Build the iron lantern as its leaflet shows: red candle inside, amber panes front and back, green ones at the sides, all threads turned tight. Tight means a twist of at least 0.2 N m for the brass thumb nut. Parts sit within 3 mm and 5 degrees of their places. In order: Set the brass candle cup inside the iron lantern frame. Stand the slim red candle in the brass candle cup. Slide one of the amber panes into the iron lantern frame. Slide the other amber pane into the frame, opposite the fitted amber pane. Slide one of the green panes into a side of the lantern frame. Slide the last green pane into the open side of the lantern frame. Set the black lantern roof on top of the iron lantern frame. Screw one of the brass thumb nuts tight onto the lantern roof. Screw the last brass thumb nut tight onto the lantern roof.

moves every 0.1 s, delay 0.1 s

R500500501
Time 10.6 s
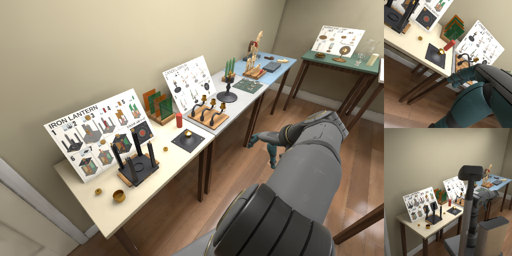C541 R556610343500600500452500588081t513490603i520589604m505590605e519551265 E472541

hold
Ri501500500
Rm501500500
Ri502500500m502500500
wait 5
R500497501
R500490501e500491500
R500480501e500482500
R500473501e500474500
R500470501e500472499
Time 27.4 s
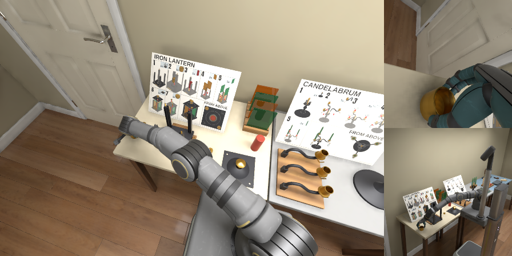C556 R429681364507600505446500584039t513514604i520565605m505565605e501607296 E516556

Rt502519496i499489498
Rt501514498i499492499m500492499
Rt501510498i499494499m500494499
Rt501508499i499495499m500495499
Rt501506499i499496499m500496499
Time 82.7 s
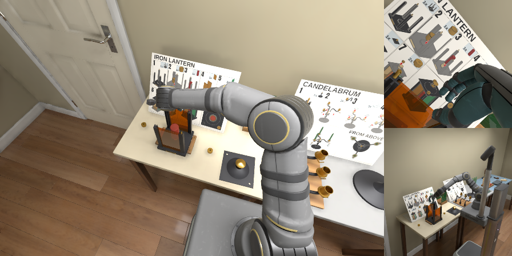C556 R490638369503599511534488593021t512523605i520556605m505557605e541562293 E516556

R571491500499499500500
R573496500
R574499500
R574502500
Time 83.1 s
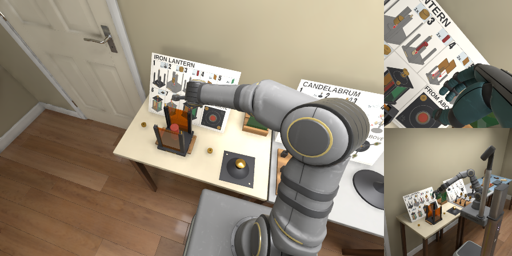C556 R514633370503599511532489594022t512522605i520557605m505557605e549554283 E516556

R574504500500499500500e518492479
R573505500
R573506500
R573507500499499500500
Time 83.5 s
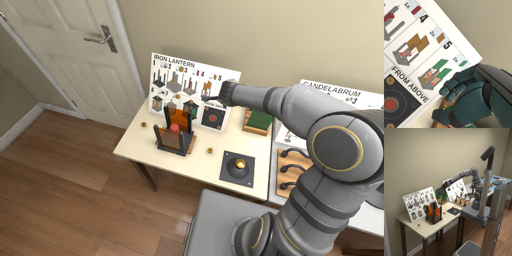C556 R535634370503599511532489594022t512522605i520557605m505557605e555551276 E516556

R573508501
R573509501
R571509501500499500500
R561508500
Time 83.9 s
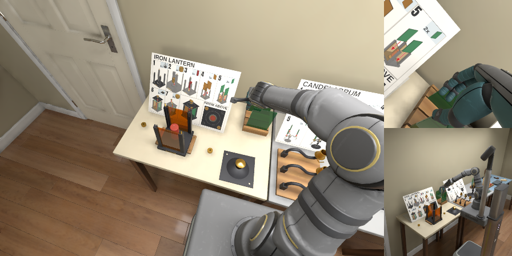C556 R561637370503599510530490595022t512522605i520557605m505557605e561551274 E516556

R549506500
R531504500
R516502500
hold
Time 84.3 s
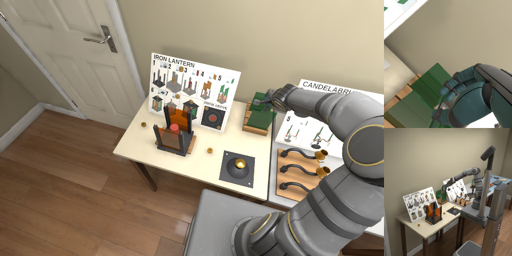C556 R577639370503599510530490595022t512522605i520557605m505557605e568553274 E516556

hold
hold
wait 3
R499500501
hold
